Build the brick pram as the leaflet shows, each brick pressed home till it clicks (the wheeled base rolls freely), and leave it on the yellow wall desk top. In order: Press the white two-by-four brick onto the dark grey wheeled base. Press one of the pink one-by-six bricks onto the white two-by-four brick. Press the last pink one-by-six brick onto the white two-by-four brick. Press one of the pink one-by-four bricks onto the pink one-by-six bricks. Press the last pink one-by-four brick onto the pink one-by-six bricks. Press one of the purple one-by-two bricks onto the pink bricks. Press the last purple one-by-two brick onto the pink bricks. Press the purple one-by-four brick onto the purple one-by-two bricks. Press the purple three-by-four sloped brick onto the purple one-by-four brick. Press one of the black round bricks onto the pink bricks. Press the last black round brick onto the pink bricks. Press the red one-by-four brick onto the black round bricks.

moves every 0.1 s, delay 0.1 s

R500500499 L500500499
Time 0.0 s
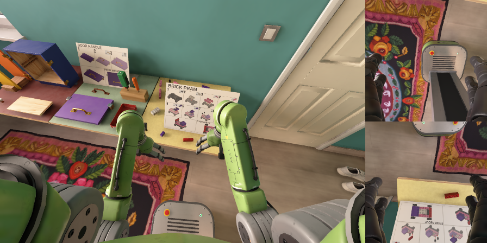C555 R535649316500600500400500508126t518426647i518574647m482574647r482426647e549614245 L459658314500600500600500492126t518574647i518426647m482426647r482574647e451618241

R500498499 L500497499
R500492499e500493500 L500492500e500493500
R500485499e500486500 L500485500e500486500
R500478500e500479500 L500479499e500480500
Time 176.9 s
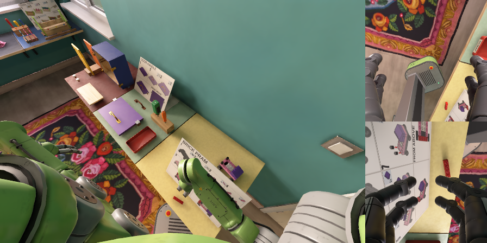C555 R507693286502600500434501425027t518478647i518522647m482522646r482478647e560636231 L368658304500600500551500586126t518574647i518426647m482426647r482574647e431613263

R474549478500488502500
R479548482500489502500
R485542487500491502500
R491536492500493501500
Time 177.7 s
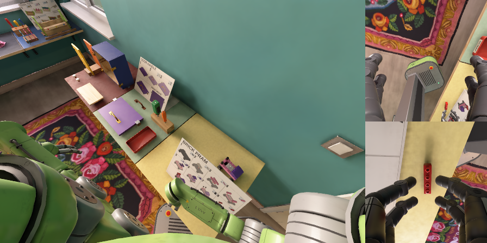C555 R494723276501600500452500412027t518478647i518522647m482522646r482478647e558642237 L368658304500600500551500586126t518574647i518426647m482426647r482574647e431613263

R501500499
hold
R501501499
R501506499
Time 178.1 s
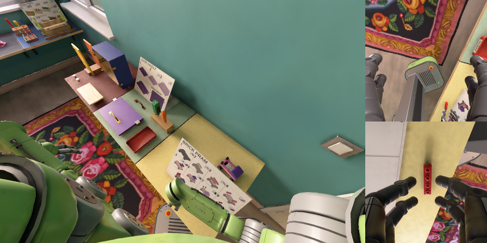C555 R494723277500600500452500412027t518478647i518522647m482522646r482478647e558642237 L368658304500600500551500586126t518574647i518426647m482426647r482574647e431613263

R500513498
R500518497500501501500
R500519498
R501518498500501500500
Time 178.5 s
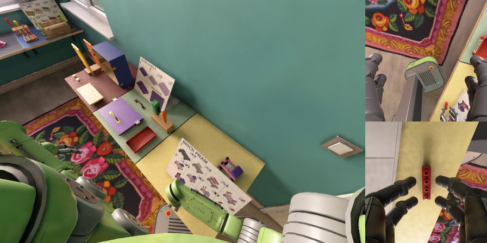C555 R494729276500600499451499413027t518478647i518522647m482522646r482478647e557643237 L368658304500600500551500586126t518574647i518426647m482426647r482574647e431613263

R500514499t501503500i500497500m500498500r500503500
R501509499t501505500i500495500m500495500r500505500
R501505500t500505500i500495500r500505500
R501502500t500505500i500494500m500495500r500505500
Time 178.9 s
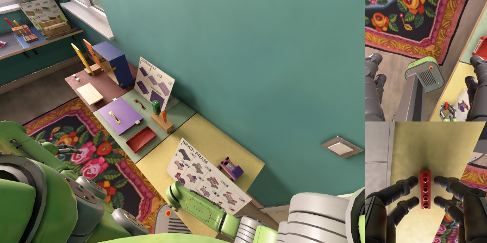C555 R494735276500600499451500413021t519482647i518519647m482519646r482481647e555644238 L368658304500600500551500586126t518574647i518426647m482426647r482574647e431613263

Rt500505500i500494500m500495500r500505500
Rt500505500i500494500m500495500r500505500
Rt500500499i500499500m500495500r500506500
Rt500507497i500489495m500490496r500510496
Rt500521490i500470484m500472485r500529484
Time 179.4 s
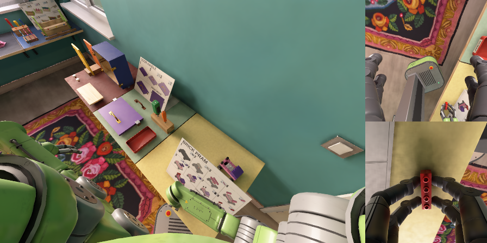C555 R494735276500600500451500413013t519486647i518515648m482515647r482486648e555644239 L368658304500600500551500586126t518574647i518426647m482426647r482574647e431613263

Rt500532481i500456469m500458470r500543469
Rt500534478i500454465m500455466r500545465
R500496499
R500492499
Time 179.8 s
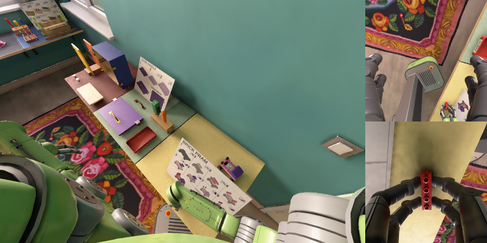C555 R494735276500600499451500413008t519488646i518513646m482513646r482488646e555644238 L368658304500600500551500586126t518574647i518426647m482426647r482574647e431613263

R501484500t500532479i500454465r500544467
R501477500500501501500
R503467501500505500500
R505459503500510500500
